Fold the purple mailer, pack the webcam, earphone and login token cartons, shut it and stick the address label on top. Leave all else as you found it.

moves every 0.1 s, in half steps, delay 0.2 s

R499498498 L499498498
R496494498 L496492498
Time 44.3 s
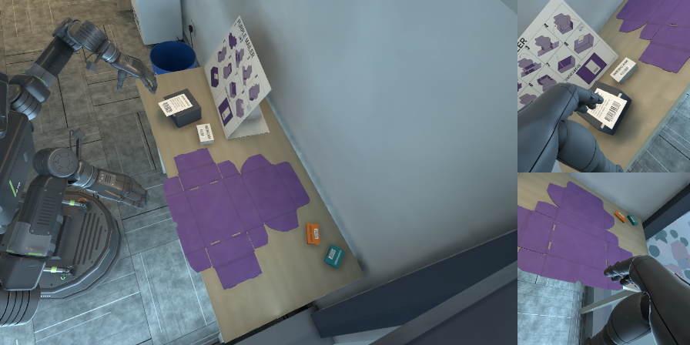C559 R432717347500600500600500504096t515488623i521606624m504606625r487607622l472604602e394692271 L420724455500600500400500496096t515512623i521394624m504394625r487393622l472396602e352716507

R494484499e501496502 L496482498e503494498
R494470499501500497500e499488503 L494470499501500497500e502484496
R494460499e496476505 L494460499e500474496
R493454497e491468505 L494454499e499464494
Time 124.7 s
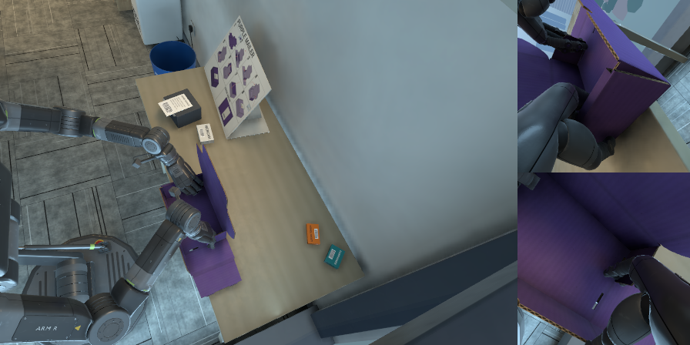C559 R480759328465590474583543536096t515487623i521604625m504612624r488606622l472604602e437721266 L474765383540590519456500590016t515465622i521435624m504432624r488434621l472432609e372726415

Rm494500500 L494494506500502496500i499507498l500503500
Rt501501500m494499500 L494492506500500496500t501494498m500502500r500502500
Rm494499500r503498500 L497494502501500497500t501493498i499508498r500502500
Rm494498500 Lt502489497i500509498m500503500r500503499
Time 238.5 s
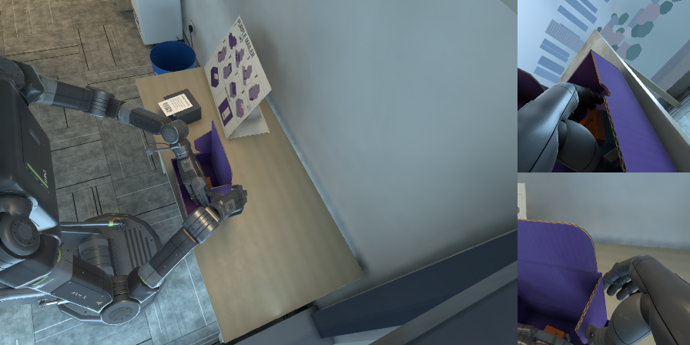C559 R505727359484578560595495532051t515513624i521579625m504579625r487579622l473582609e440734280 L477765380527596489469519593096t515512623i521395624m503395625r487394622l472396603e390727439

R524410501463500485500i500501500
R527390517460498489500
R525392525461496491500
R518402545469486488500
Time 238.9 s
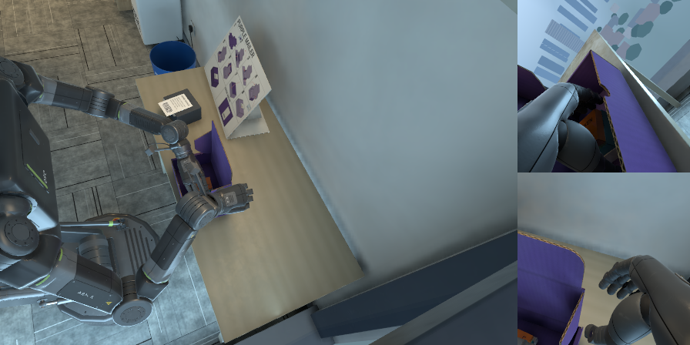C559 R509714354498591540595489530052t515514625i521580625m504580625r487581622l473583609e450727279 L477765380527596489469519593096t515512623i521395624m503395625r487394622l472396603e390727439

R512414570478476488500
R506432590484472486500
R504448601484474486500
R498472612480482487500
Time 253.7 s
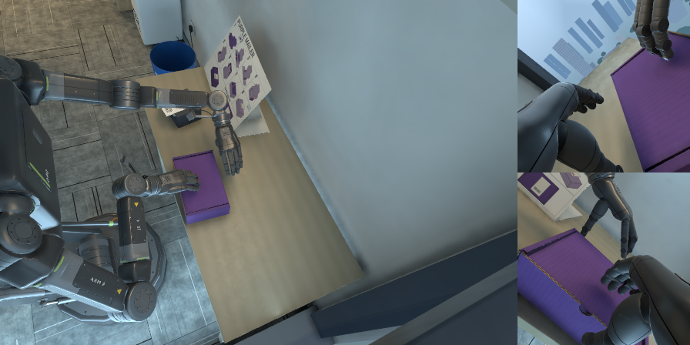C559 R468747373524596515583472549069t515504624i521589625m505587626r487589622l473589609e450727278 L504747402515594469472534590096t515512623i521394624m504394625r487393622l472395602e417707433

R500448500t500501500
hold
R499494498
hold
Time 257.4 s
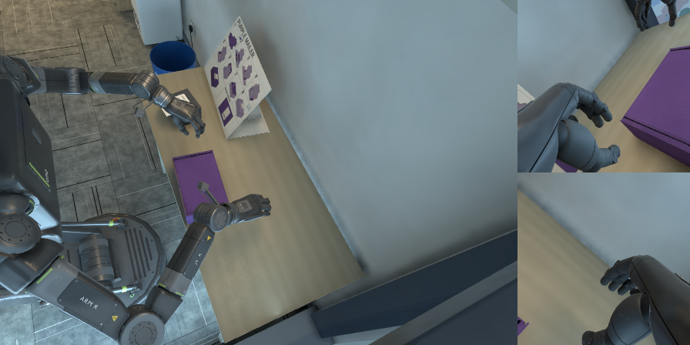C559 R527739350524596514583472549067t515506624i521588625m504587625r487588622l472590609e461706260 L472735421531594487409534525032t515477625i524430626m506430625r490460566l479461559e363723455

L445518525499444503500r500500501l500500501
L443520526508448490500i500499500m500499500
L445522525520454479500
L444524523527456472500
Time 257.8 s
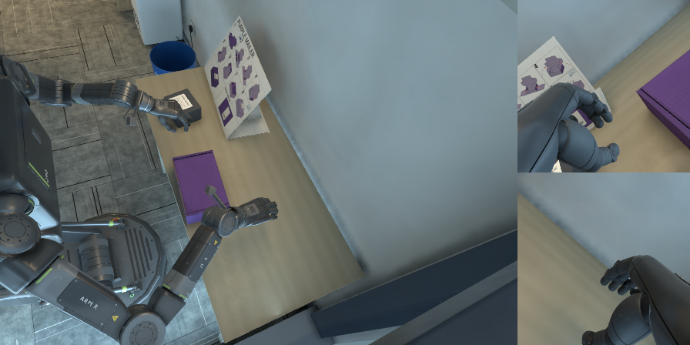C559 R532739348524596515582472549067t515506624i521588625m504587625r487588622l472590609e461705260 L459739427533595500407532480029t515475624i524431626m506431625r490460567l479461560e351731446

L445526522529456471500
L450526521528458469500
L454528521528458469500
L456530520529458471500e462508362
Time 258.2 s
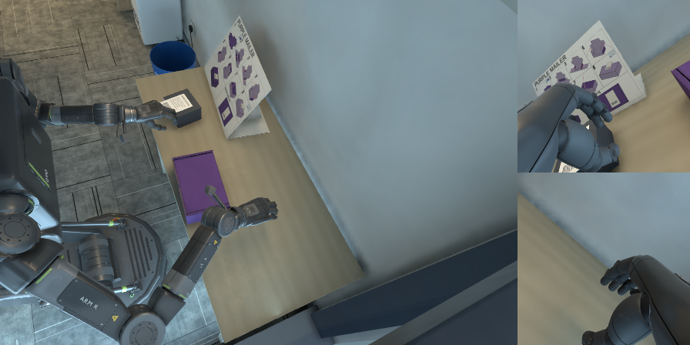C559 R532739348524596515582472549067t515506624i521588625m504587625r487588622l472590609e461705260 L449742433545587523423550461029t515475624i524431626m506431625r490460567l478461560e333738425

L459532518526460474500e480500421
L464530518526462474500e495500480
L464528522527460472500e509504515
L473518517520472476500e515506524
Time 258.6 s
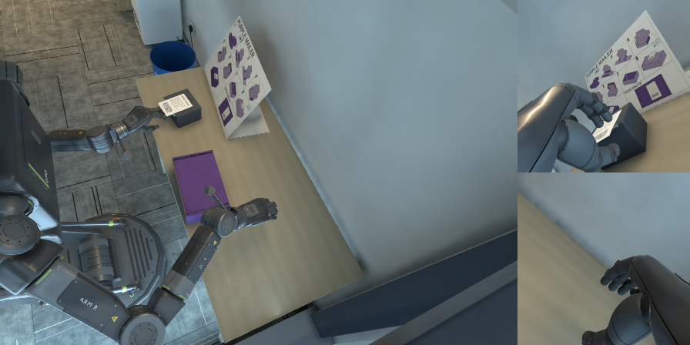C559 R532739347524596515582472549067t515506624i521588625m504587625r487588622l472590609e461705260 L438748439550566555452575454029t515475624i524431626m506431625r490460567l478461560e323740400

L489506509510486487500e510504513
hold
L501498502
hold
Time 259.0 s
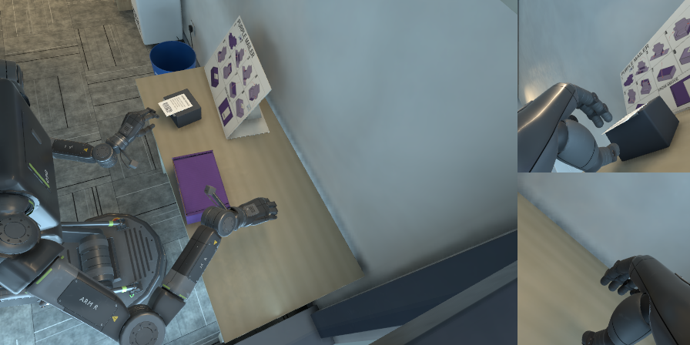C559 R532739348524596515582472549067t515506624i521588625m504587625r487588622l472590609e462705260 L433751443547550573474587458029t515475624i524431626m506431625r490460567l478461560e325741403

hold
hold
R500500504 L501500502
L502500503
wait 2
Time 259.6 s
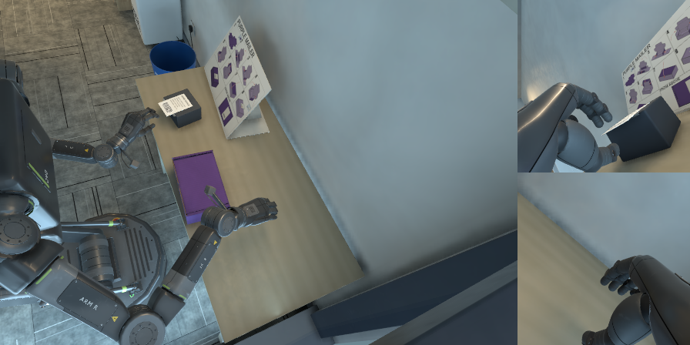C559 R532739347524596515582472549067t515506624i521588625m504587625r487588622l472590609e462705260 L433751443546550573474587458029t515475624i524431626m506431625r490460567l478461560e325741403

hold
L508502516
L517502534
L522502543501502502500
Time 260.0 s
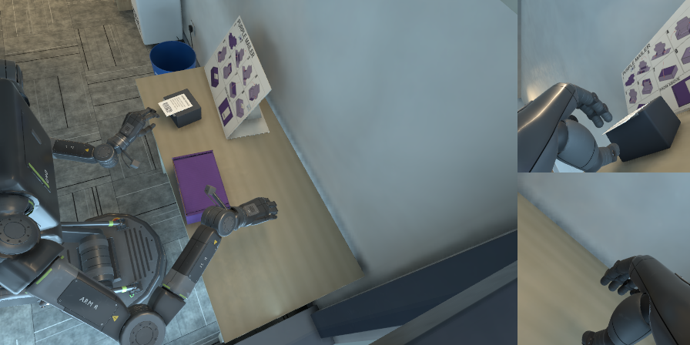C559 R532739348524596515582472549067t515506624i521588625m504587625r487588622l472590609e462705260 L433751443546550573474587458029t515475624i524431626m506431625r490460567l478461560e325741403

L521502541
L518502536
L518500529
L516498526
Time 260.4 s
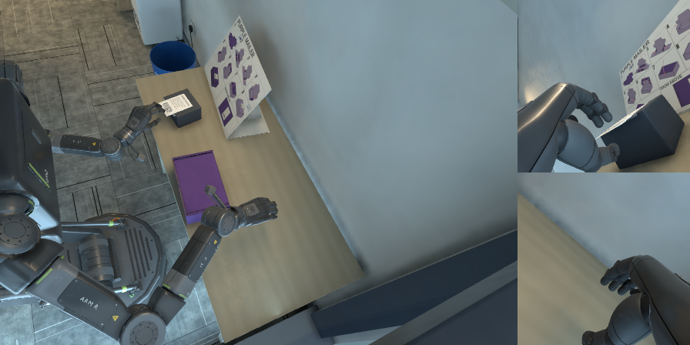C559 R532739348524596515582472549067t515506624i521588625m504587625r487588622l472590609e462705260 L437752451547550573473587458029t515475624i524431626m506431625r490460567l478461560e329742407

L515498524
L509500515
hold
L498498501
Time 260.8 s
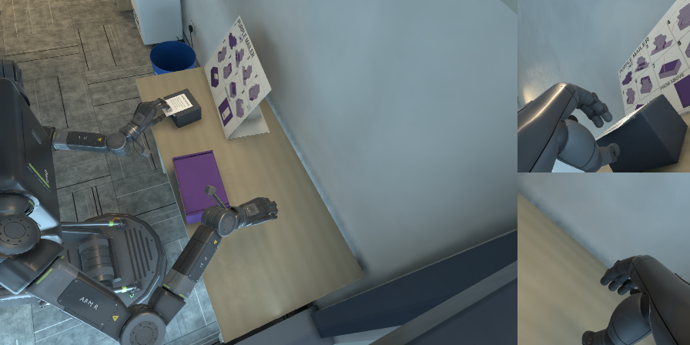C559 R532739348524596515582472549067t515506624i521588625m504587625r487588622l472590609e462705260 L440752456547550573473587458029t515475624i524431626m506431625r490460567l478461560e332742410

Lt500497500i500503500m500503500
Lt500495500i500506500m500505500
Lt500495500m500505500
Lt500496500i500506500m500505500
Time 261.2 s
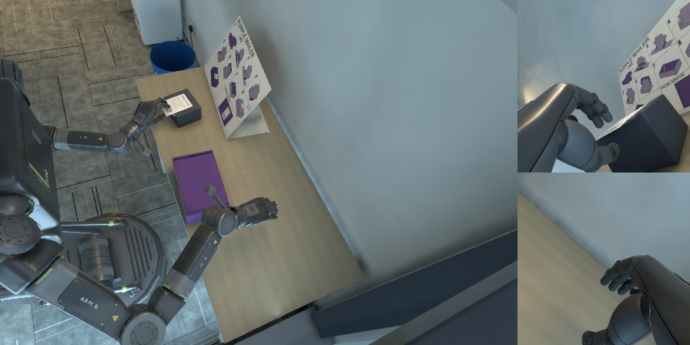C559 R532739348524596515582472549067t515506624i521588625m504587625r487588622l472590609e462705260 L441752457547550573473587458028t515475624i524431626m506431625r490460567l478461560e332742410

Lt500496500i500506500m500505500
Lt500496500i500506500m500505500
Lt500496500i500506500m500505500
Lt500496500i500506500m500505500
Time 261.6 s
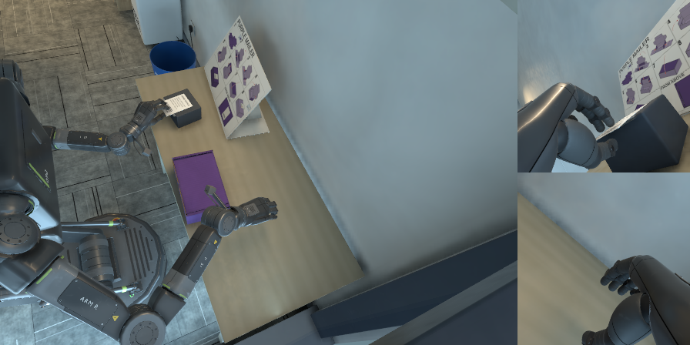C559 R532739348524596515582472549067t515506624i521588625m504587625r487588622l472590609e462705260 L441752457547550573473587458014t515468624i524440626m506439625r490460567l478461560e332742410

Lt499496500i500506500m500505500
Lt499495500i500501499m500505500
Lt500495500m500505500
Lt500495500m500501500
